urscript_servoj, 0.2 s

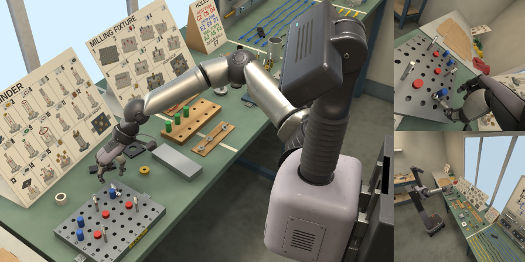R joints 111 41 54 88 -60 -33 -19, 572 -87 923, 0 0 -100, 63 77 0, 24, tips 12 15 105, 12 67 105, 5 37 62, -8 34 55. Torso joints 754. Base. Camera 54 645 1819, 26 -72 -65, -94 -34 -1
servoj([1.9427, 0.7079, 0.9400, 1.5415, -1.0464, -0.5831, -0.3393])
rq_move(179)
set_thumb([0.012, 0.015, 0.105])
set_index([0.012, 0.067, 0.105])
set_middle([0.005, 0.037, 0.062])
set_ring([-0.008, 0.034, 0.055])
set_torso([0.754])
set_base([0.000, 0.000, 0.0000])

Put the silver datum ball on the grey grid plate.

servoj([1.9271, 0.7134, 0.9645, 1.5351, -1.0245, -0.6073, -0.3956])
rq_move(191)
set_thumb([0.012, 0.016, 0.104])
set_index([0.012, 0.063, 0.105])
set_middle([0.005, 0.037, 0.063])
